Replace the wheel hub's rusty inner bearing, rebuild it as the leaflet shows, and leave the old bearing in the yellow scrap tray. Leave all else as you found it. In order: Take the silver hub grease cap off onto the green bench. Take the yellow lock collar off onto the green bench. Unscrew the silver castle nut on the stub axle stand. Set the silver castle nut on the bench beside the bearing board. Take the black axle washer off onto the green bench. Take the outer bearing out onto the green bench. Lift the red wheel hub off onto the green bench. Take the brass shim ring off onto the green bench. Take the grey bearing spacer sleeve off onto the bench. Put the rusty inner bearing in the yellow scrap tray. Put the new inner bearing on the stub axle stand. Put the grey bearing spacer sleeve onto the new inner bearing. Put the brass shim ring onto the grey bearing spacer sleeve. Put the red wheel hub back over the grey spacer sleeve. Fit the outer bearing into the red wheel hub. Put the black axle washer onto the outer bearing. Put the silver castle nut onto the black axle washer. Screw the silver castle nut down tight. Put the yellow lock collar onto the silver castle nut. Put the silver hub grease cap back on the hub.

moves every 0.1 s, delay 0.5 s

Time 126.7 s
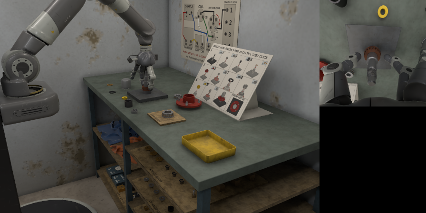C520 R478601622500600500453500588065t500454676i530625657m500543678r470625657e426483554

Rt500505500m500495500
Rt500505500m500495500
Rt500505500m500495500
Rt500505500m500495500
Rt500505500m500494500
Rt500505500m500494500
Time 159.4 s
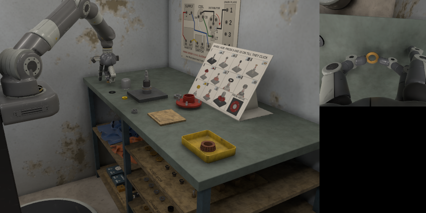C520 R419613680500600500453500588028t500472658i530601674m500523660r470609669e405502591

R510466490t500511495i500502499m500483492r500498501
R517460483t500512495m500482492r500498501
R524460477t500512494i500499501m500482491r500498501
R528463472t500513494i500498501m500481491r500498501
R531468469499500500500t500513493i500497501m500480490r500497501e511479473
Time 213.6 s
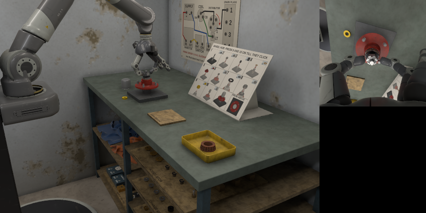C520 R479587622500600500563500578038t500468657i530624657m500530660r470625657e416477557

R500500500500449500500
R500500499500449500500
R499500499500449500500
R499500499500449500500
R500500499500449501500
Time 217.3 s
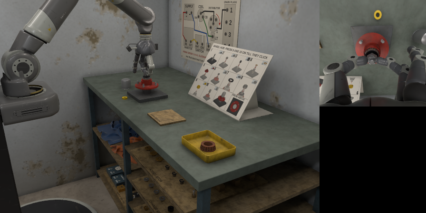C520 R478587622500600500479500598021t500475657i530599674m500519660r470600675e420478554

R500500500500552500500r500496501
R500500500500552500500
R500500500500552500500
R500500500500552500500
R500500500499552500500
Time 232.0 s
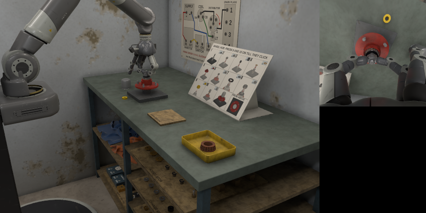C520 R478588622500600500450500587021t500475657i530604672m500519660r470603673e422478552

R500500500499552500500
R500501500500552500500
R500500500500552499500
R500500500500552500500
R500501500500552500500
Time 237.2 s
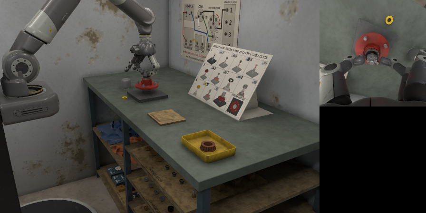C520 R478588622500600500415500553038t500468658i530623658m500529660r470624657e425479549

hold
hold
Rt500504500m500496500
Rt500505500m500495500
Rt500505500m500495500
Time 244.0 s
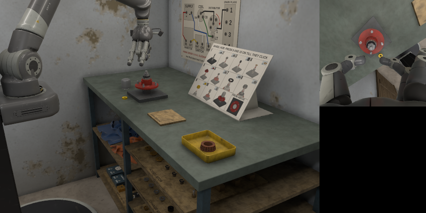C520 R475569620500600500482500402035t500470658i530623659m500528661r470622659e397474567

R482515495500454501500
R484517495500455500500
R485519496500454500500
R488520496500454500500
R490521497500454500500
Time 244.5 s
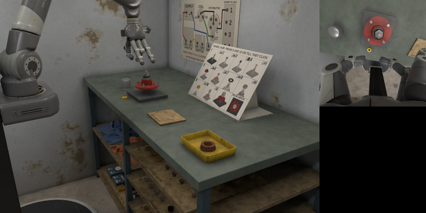C520 R462569617500600501572500431035t500470658i530623659m500528661r470622659e393466555

R491522498500454500500
R492523498500454500500
R493523498500454500500
R494523498500454500500
R494524498500454501500r500501499
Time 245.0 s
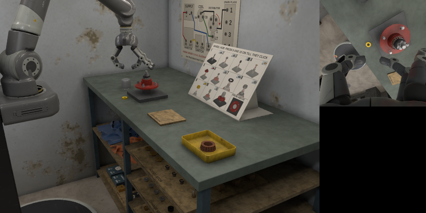C520 R455579615500600500600500503035t500470658i530622659m500528661r470622659e394465551

R497524499500454501500
R498524498500455500500
R498524499500455500500r500504496
R498524500500455500500
R499523500501458500500
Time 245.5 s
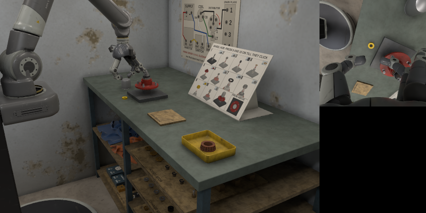C520 R451592614500600500560500580035t500470658i530622659m500528661r470623659e398466551

R500520499501465500500
R500512499500480500500
R500504500500494500500
hold
hold
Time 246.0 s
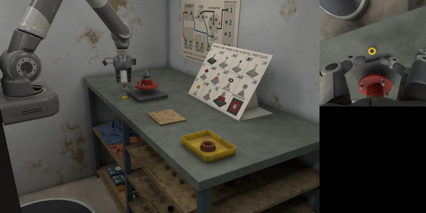C520 R450605613500600500477500597035t500470658i530622659m500528661r470622659e407470553

R500508500
R499516501
R499517501
R500511500
R500505500
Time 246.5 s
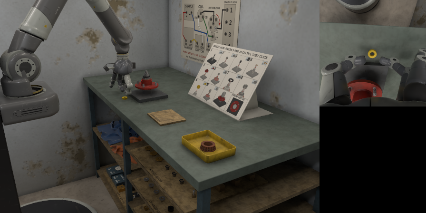C520 R450610613500600500453500588035t500470658i530622659m500528661r470622659e411473553

R500502500
hold
hold
Rt500504500i500502498m500495499r500502498
Rt500505500m500494499
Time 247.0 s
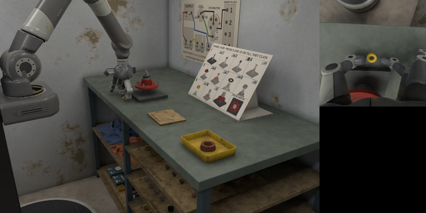C520 R450616614499600500453500588035t500470658i530622659m500528661r470622659e414475556

hold
Rt500503500i500503497m500495500r500503497
Rt500503500m500495500
Rt500498500m500495500
Rt500499500m500499500
Rt500501499i500503498m500497499r500503497
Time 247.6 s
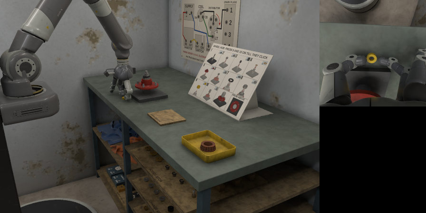C520 R450616614500600500453500588026t500474658i530621660m500523660r470621660e414475556

Rt500503498i500498501m500496497r500499501
Ri500495504m500496498r500496503
Rt500504499i500492506m500495498r500495504
R500497500i500492506r500494504
R500493500i500492506r500494505
R500486500i500492505r500494504
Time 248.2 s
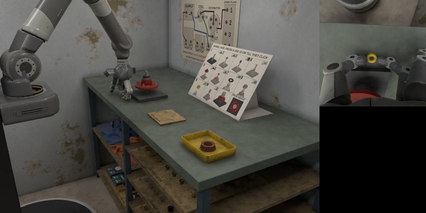C520 R450616614500600500453500588022t500474658i530622660m500519660r470620661e414475556

R501479500i500493505r500494504
R504468501
R507460502i500496502r500497502
R511457503i500499500r500497501
R515457504
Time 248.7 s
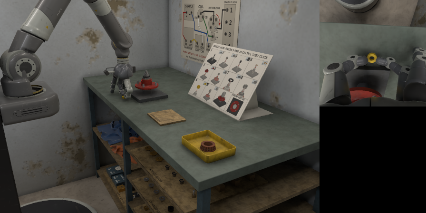C520 R450613614500600500453500588020t500475658i530610669m500519660r470611668e412474555

R521459506i500498501r500498501
R525461507i500496502r500495502
R530466508
R534471510
R537482511
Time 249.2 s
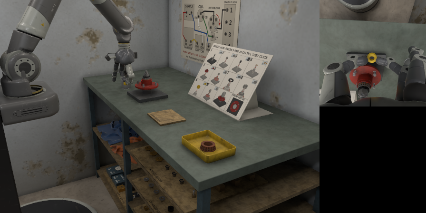C520 R453595615500600501453499588020t500475658i530604672m500519660r470605671e407469549

R536494510500500499500
R525508507
R512516504
R503512501
hold
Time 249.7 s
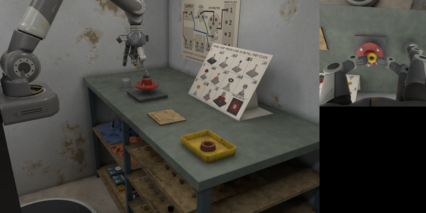C520 R471575620499600500453500588020t500475658i530601673m500519660r470599674e412471549

hold
R500500500
hold
hold
R500500500
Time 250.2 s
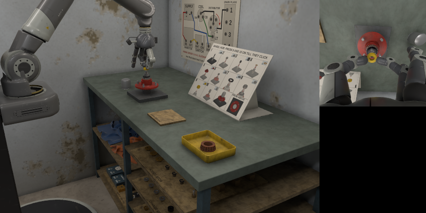C520 R478579622500600500453500588020t500475658i530601673m500519660r470599674e417476552

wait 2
R500503500
R500506500
R501508500
R501507500
R500504499
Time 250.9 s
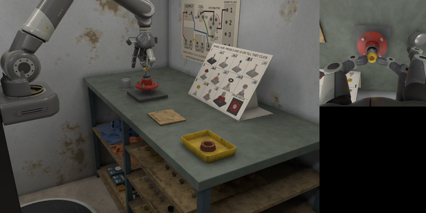C520 R478579622500600500453500588020t500475658i530601673m500519660r470599674e417476552

hold
hold
hold
R500500500
hold
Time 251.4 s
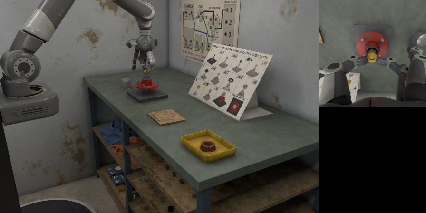C520 R478583622500600500453500588020t500475658i530601673m500519660r470599674e418476553

R500499500
hold
hold
hold
Rt500509495i500503498m500486493r500505498
Rt500517490i500504498m500474484
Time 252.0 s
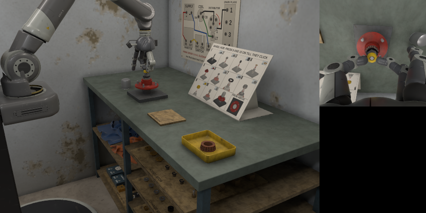C520 R478583622500600500453500588020t500475658i530601673m500519660r470599674e418476553

Rt500521487i500501499m500468479r500502499
Rt500523486i500498501m500467478r500498501
R500504499i500496502m500467478r500496502
R500508499t500524485m500466477
R500510499t500525484i500497502m500465476r500497502
R500513499
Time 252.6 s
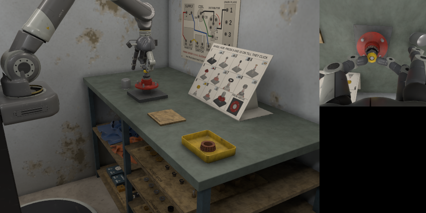C520 R478583622500600500453500588020t500475658i530604672m500518660r470604672e418476553

R500513499i500498501m500464474r500497501
hold
R500506500t500526484i500498501m500463473r500498501
R500500500
R500497499t500527483i500498501m500462472r500499501
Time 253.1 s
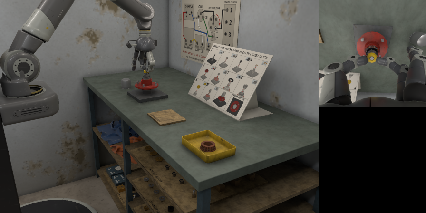C520 R478583622501600501453500588020t500476658i530599674m500519660r470599674e418476553

R500497499
R500497500i500498501m500461469r500498501
hold
hold
Rt500522490i500501499m500464476r500501499
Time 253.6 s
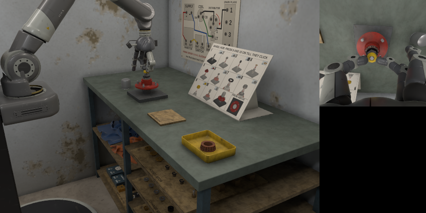C520 R478583622501600500453500588019t500476659i530597675m500519661r470597676e418476553

Rt500505505i500509495m500480498r500509495
Rt500473521i500517491m500522520r500517491
R500500499t500446518i500521487m500560518r500521487
Rt500434509i500516489m500566513r500516489
Ri500513490m500546498r500513489
Ri500509493m500524494r500509493
Rt500491496
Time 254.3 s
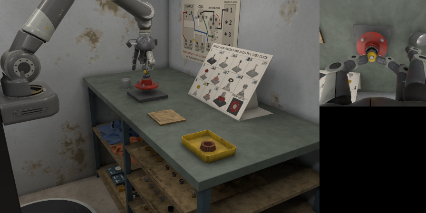C520 R478581622501600501453500588019t500474667i530604672m500516668r470604672e417476553

hold
R500495500t500507499m500492499
R500486500t500511500m500488500
R496478505t500511500m500489500
R488475515t500509499m500489499
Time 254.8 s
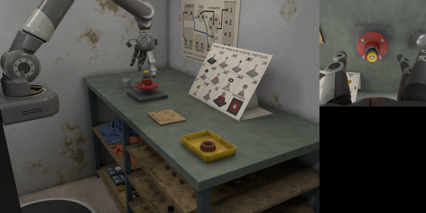C520 R478582622500600500453500588152t500409677i530624657m500588679r470625657e418476553

R479481526t500507500m500489500
R474492534t500506500m500489500
R472502537t500507499m500488500
R471509537t500507499m500488500
R471512537t500508499m500488500
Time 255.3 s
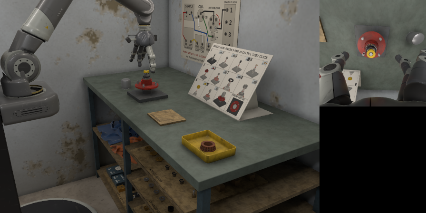C520 R477575623501600501453500588133t500420677i530625657m500577678r470625657e416475552

R472516536t500508500m500488500
R473519535t500509500m500488500
R474523533t500510500m500495500
R477528529t500510500m500496500
R482532523t500510500
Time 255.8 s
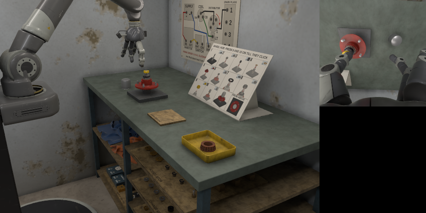C520 R462574642500600500453500588105t500430676i530625657m500558678r470625657e412477560

R488531515t500510500
R495524507t500504500
R499515502t500509499i500498501m500483497r500498501
R500506500t500503500i500500499m500499500r500500499
R500501500t500511499i500499500m500487498r500499500
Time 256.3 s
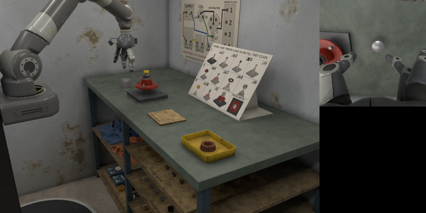C520 R447589661500600499453501588079t500444676i530625657m500546678r470625657e411487575

Rt500501500i500503497m500508501r500503497
Ri500503497r500503497
R500506499i500503497r500503497
R500517499
R500524500i500503497r500503497
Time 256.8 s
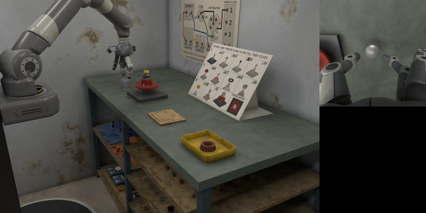C520 R446596663500600500453500588061t500453676i530620661m500538677r470620661e412490578

R500523500i500504497
R499519500500499500500
R499513499
R500508500i500505496r500506495
Ri500505495
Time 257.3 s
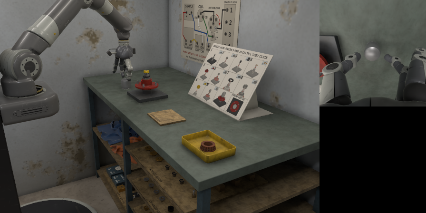C520 R446602663500600500453500588067t500454675i530617664m500544678r470617664e413492579

hold
Rr500505496
R500500499i500501499r500505496
Rt500505500m500495500r500506495
hold
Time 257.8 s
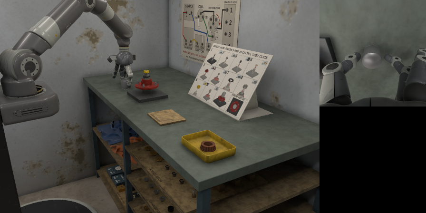C520 R446609663500600500452500588068t500453675i530622659m500544678r470617663e414495581

Rm500495500
Rt500505500m500495500
Rt500505500m500495500
Rt500500501m500495500
Rt500501500m500499500
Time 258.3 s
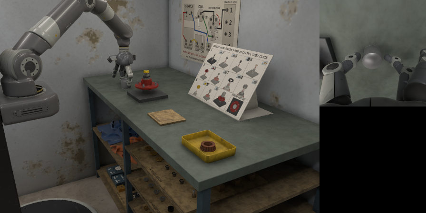C520 R446609663500600500452500588062t500456676i530625657m500541678r470623658e414495581

Rt500508499i500497503m500488498r500499500
R500500500t500516496i500493506m500478494r500496504
Rt500520495i500493506m500471491r500492506
Ri500492506r500492506
Rt500521495i500492506m500470491r500492506
R500494500i500492506r500492505
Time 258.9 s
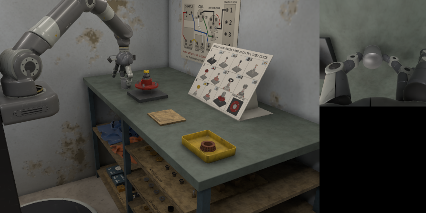C520 R446609663500600500452500588055t500459676i530624657m500537678r470623658e414495581

R500483499t500520495i500492505r500492505
R503470496i500492505r500493504
R506459492i500492505r500493504
R511454487i500492505r500493504
R515455481i500493504
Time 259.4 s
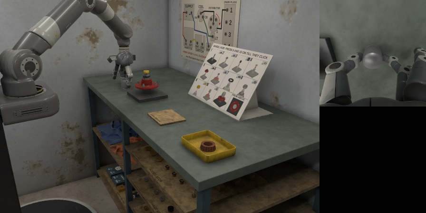C520 R446608663500600500452500588051t500462676i530612667m500536678r470610668e414495581

R519460475
R522463471
R525467469
R527471466
R528477464
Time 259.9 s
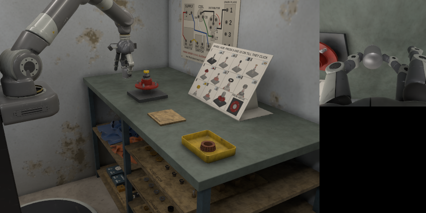C520 R450587657500600501452500588051t500462675i530600674m500536678r470600674e412485572

R529481462
R531487461
R531496461
R525506469
R515514481
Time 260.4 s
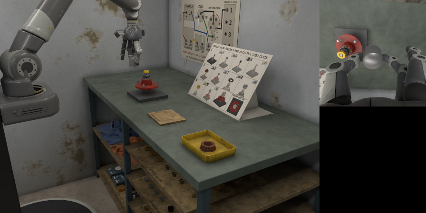C520 R464570640500600501452500588051t500462675i530598675m500536678r470599675e412476559

R506515492
R501508498
R500501499
hold
hold
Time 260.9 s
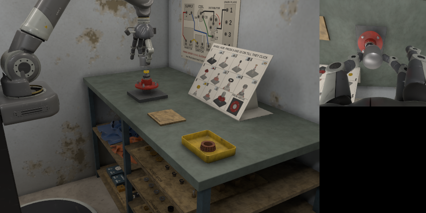C520 R478570622500600500452500588051t500462675i530598675m500536678r470599675e415474551

R500512500t500531489i500500499m500454480r500500499
R501525500t500544481m500438464
R501527500t500545480i500498500m500437463r500499500
R500520499i500498501m500436462r500497501
R499513499i500498501
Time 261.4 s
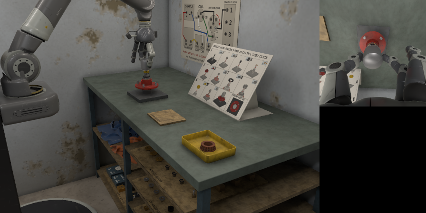C520 R478572622500600500452500588051t500462675i530598675m500536678r470599675e415474551

R500510500
R500509500
R500509500
R500508500
R500510500
